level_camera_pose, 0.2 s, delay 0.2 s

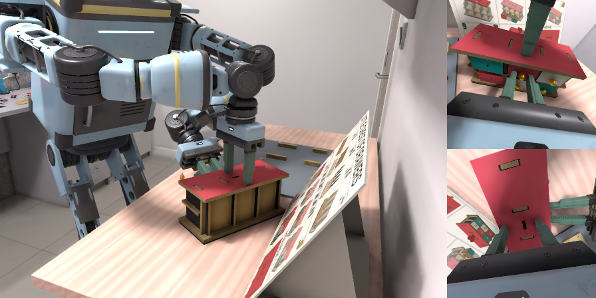R 41 309 719, 0 100 0, -59 0 81, 57. L -2 351 775, 53 42 -73, -81 0 -59, 22. Base. Camera 426, 1 33 94, 100 -3 0
R510577430500600500441500581057 L499588444553542427419500441022 B500500500

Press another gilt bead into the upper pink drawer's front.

R512576430500600500441500581057 L498588446553542427419500441022
